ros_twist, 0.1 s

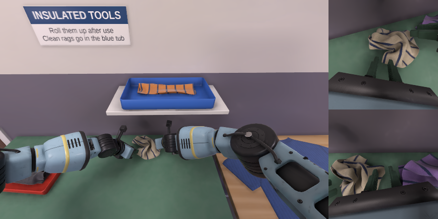R 649 6 36, 68 19 -71, 27 -96 0, 30. L 594 156 32, 53 -34 -77, -55 -83 -1, 27. Base. Head 0 36. Camera 107 0 634, 81 0 -58, 0 -100 0

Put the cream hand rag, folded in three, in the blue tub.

right_twist: {linear: {x: 0.036, y: 0.017, z: -0.014}, angular: {x: 0.00, y: 0.00, z: 0.00}}
right_gripper: {position: 0.030}
left_twist: {linear: {x: 0.024, y: -0.039, z: -0.017}, angular: {x: 0.00, y: 0.00, z: 0.00}}
left_gripper: {position: 0.027}
cmd_vel: {linear: {x: 0.000, y: 0.000}, angular: {z: 0.00}}
head: {pan: 0.00, tilt: 0.00}
